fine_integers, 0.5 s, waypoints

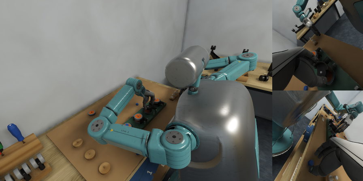R 301 -348 45, 0 0 -100, 30 95 0, 36, tips 15 21 125, 21 72 125, 4 72 125. L 442 -59 82, 0 0 -100, 14 99 0, 39, tips 15 -17 124, 21 -72 126, 4 -70 125. Base. Camera 79 534 630, 52 -67 -53, -81 -59 -4
30072,-34827,4513,-4711,-31045,-19,3591,1493,2130,12451,2104,7220,12542,407,7222,12528,44236,-5926,8155,2259,31320,9,3851,1476,-1738,12444,2091,-7160,12553,416,-7018,12522,0,0,0

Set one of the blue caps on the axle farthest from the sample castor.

30072,-34827,4512,-4711,-31045,-19,3558,1495,2164,12453,2104,7242,12548,403,7213,12532,44232,-5917,6760,2025,31294,-82,2377,1598,-3095,12239,2044,-6215,12368,376,-6588,12409,0,0,0
